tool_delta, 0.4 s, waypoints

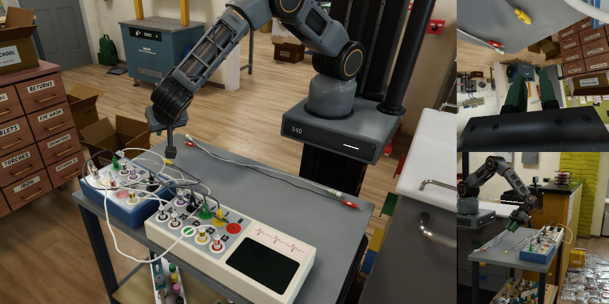R -177 393 758, -29 71 64, -91 1 -42, 21. Base. Camera 1372, 0 53 85, 100 -1 0

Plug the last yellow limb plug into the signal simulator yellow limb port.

R491515574465473473500
